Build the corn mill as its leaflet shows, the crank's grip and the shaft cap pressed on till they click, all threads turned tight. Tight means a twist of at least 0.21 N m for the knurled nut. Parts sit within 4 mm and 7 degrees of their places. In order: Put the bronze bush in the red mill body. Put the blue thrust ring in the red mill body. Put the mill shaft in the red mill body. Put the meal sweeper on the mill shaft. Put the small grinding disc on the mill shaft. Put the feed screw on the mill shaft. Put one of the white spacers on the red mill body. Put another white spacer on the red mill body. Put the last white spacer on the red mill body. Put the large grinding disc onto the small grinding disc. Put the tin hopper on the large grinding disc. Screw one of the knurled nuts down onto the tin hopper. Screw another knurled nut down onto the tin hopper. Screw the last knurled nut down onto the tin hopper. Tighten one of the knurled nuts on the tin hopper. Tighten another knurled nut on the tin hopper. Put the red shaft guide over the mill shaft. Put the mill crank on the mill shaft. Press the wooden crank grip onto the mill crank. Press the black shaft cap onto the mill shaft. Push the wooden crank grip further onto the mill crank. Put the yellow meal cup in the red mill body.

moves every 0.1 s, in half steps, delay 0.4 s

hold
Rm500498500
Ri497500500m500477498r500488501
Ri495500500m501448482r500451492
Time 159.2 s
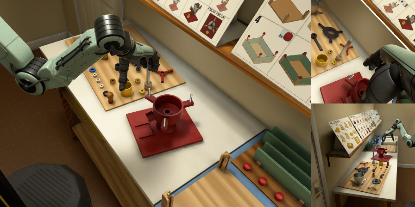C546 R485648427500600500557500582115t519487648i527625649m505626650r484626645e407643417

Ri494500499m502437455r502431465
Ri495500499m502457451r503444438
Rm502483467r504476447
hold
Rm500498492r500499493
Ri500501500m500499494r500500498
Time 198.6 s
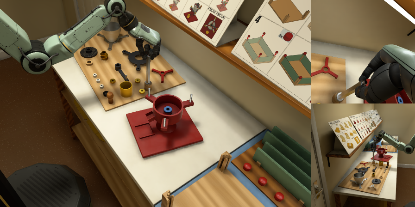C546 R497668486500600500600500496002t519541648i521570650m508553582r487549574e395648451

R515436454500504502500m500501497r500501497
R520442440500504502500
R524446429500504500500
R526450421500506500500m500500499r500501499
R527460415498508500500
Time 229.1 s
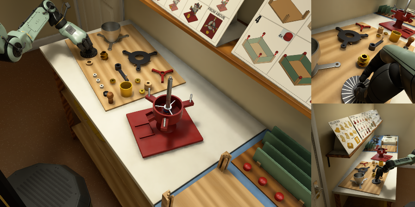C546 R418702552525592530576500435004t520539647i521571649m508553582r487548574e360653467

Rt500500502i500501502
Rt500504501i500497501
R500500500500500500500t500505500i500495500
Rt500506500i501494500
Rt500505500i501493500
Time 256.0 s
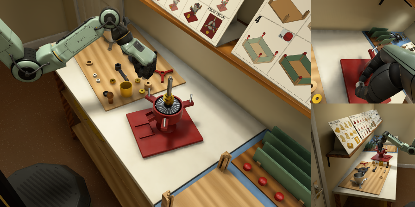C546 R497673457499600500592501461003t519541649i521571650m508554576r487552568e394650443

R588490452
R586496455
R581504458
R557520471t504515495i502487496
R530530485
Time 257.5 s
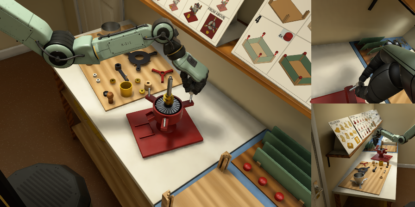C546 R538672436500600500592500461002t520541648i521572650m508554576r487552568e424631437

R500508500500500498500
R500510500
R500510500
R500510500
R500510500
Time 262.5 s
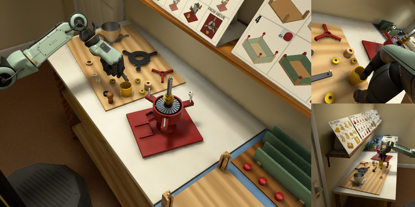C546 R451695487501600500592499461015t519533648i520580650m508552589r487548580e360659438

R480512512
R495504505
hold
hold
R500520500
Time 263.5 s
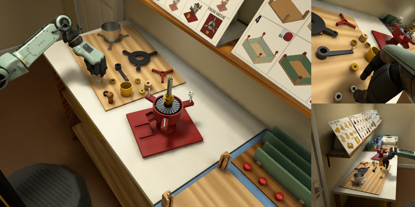C546 R437705496500600500592500461015t519533648i520580650m508552589r487548580e356659436

hold
Ri500498500
Rt500503500i501495500
hold
Rt500503500i501495500
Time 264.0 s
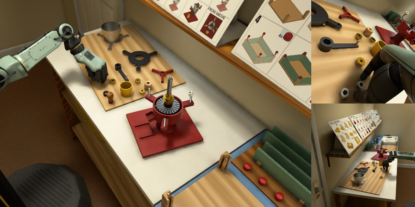C546 R437712496500600500592500461014t519533648i520580650m508552589r487548580e355659435

Rt500503500i500495500
Ri500495500
Rt500503500i501495500
Rt500501500i500497499
Rt501507498i501493497m500500498r500501498
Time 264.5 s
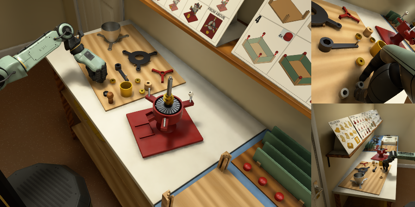C546 R437712496500600500592500461007t520537648i521572650m508553589r487548580e355659435

Rt501513496i502488495m500500496r500500496
R502498500t501514496i502487496
R510480492t502514496m500500496r500500496
R522462481i502487496m500500496r500500497
R543454462m500500496r500500497
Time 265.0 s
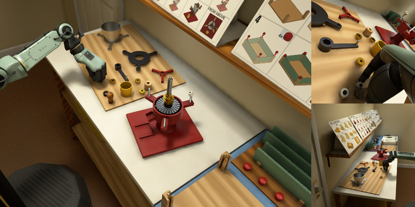C546 R437712496500600500592500461004t519538648i522569649m508553586r487548577e355659435

R562450448m500500496r500501497
R569448440
R571448440t504513496m500500497r500501497
R571450440m500500497r500501497
R571452438
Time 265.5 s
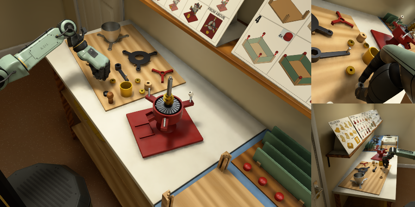C546 R446702488500600501592501461003t518539648i522569650m508553581r487549572e357659436

R573450439m500501498r500501498
R571450440
R571450440
R571450440
R571450440
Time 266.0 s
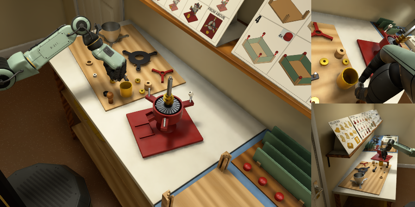C546 R466688471499600501592501461004t519539648i522569650m509553576r487550568e365658439

R571452438
R571456438
R567464441
R550488457
R529514475
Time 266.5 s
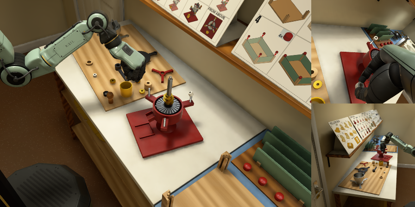C546 R486674454499600501592501461004t519539648i522569650m509554576r487551567e382655440

R512516489
hold
hold
hold
hold
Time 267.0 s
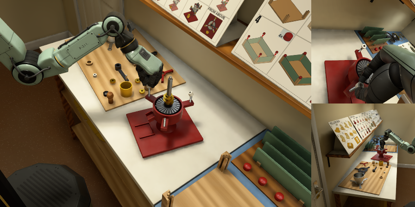C546 R498672443499600500592501461004t519539648i522569650m509554576r487551567e392652438

R500502500
R500504500500500498500
R500506500499500496500
R500508500
R500510500
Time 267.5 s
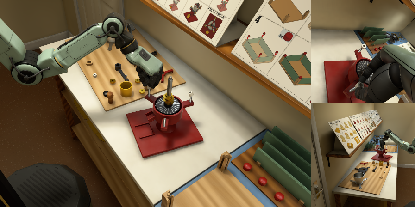C546 R498672443500600500592500461004t519539648i522569650m509554576r487551567e391652438

R500512500
R500512500t504514497i502488496r500501500
R500510500
R500510500
R500510500
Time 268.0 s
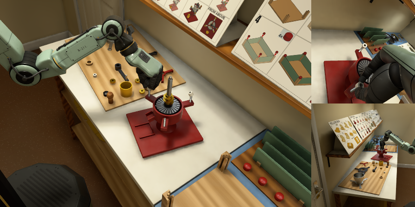C546 R498675443502600500592499461004t519539648i522569650m509554576r487551567e390652438

R500510500
R500510500
R500510500
R500510500
R498510500
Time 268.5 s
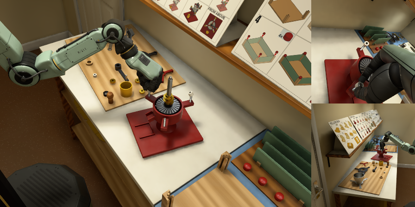C546 R498678443502600500592499461004t520539648i522569650m509554576r487552567e389653438

R498510500
R500512500
R500512500
R500510500
R500510500
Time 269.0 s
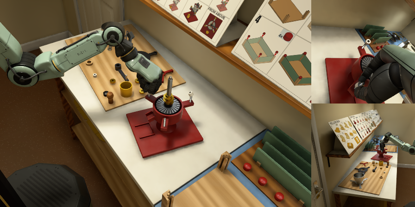C546 R498681443502600500592498461004t520539648i522569650m509554576r487552567e388653438

R500508500
hold
hold
Rt502507498i501494498
R500500500t500499500i500499500
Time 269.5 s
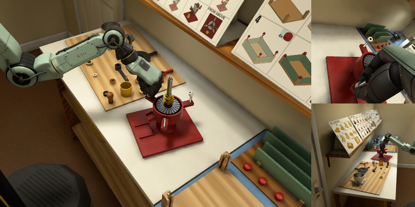C546 R498684443502600500592498461004t520539648i522569650m509554576r487552567e387654438

R500498500i500501500
R500494500
R498478500t501500500i500501500
R497456503t501499500
R486436513t500495500i499505500m500500501r500500501
R473428526t500493500i499509499m500500502r500498505
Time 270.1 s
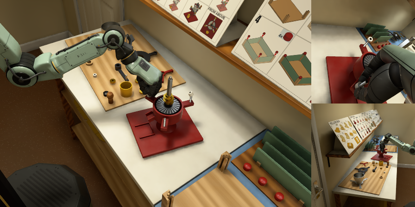C546 R498683443502600500592499461007t520537649i522571650m509554576r487552567e387653438

R453454547t499496500m500499508r500497508
R437490560t499500500i499504500m500499505r500497508
R430520566i500500501m499499508r500499506
R432536566t500501500m499500506r500500504
R434540563i500499500m500500506
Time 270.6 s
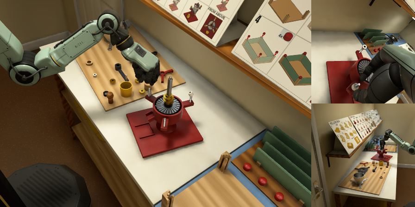C546 R490668451502600500592498461016t520531649i521580649m509553581r487549574e387653440

R433540561501498504500
R433540561r500500501
R434540563
R434540563
R433540561
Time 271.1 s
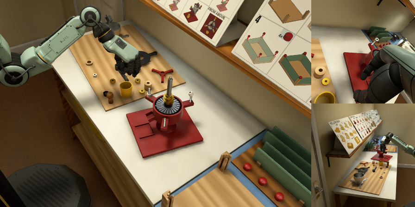C546 R473677467502600499592498461015t519532649i520580650m508552589r487549579e372657441

R433540561
R433540561
R433538561
R434538563
R435540561501500504500
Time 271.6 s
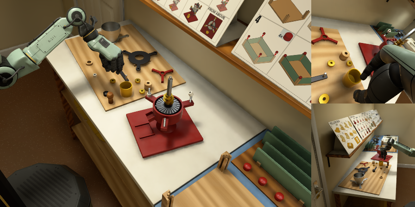C546 R454688485501600499592498461015t519532649i520580650m508552589r487548580e362659440

R439540558
R452532545
R467524529
R485512516
hold
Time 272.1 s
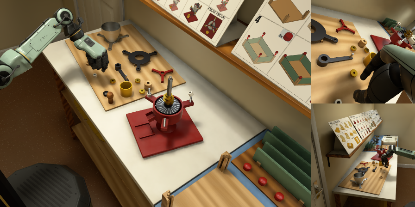C546 R436699502501600499592499461015t519532649i520580650m508552589r487548580e358659440

hold
hold
R500522500
R500542500
R500546500
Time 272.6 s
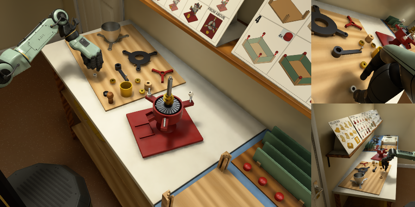C546 R432702506500600500592500461015t519532649i520580650m508552589r487548580e358659441

R500538500
R500522500
R500506500
hold
hold
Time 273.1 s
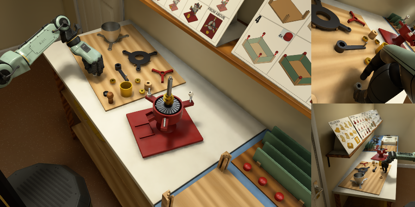C546 R432711506500600500592500461015t519532649i520580650m508552589r487548580e358659440

R500500500t500503500i500496500
Rt500505500i500495500
Ri501495500
Rt500504500i501494500
Rt500504500i501494500
Rt500504500i501494500
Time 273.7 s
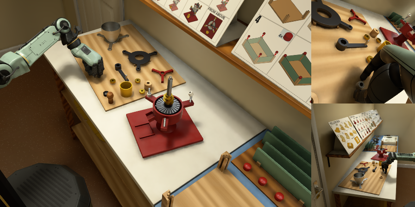C546 R432712506500600500592500461011t520535649i521577650m508552589r487548580e358659440

Rt500502499i500496499
Rt501508498i501491497m500500498r500500497
Rt501514496i502486495m500499496r500500496
Rt502516495
R505490493t502517495i502485495m500500496r500500497
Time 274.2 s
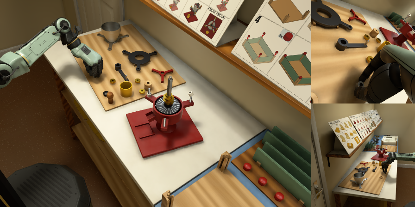C546 R432712506500600500592500461005t519538649i521571651m508552589r487548580e358659440

R513472483m500500496r500500497
R525460466t503515496m500500496r500500497
R544456446m500500496r500501497
R557456431t504515496m500500496r500501497
R560456426
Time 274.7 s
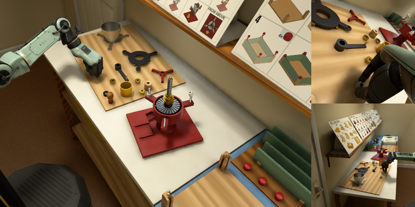C546 R434708503500600500592500461002t518540648i521570650m508552583r487549574e358659439

R558456426m500501497r500501497
R558456426
R560456426
R560456426t504516495m500501499r500502499
R560456426
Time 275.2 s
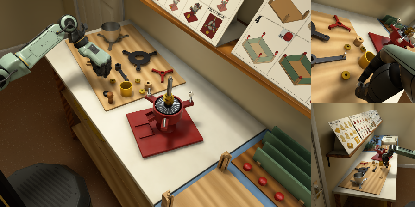C546 R447697486499600500592501461002t518540649i521570650m509552578r487550570e357659436

R560456426
R560456426
R558458426
R560460426
R562462425
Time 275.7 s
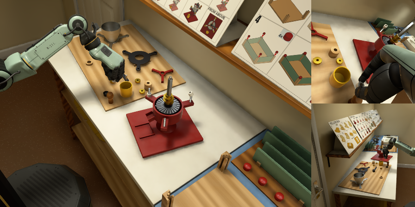C546 R464685465499600501592501461003t519540648i521570650m509554576r487552568e363659437

R561466423
R561468421
R561474421
R563478421
R563486421
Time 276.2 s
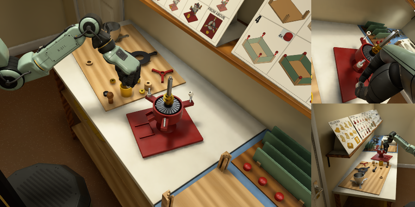C546 R483673441499600500592501461003t519540648i521570650m509554576r487552568e377656437

R564496419
R564504419
R563508421
R553512433
R539514451
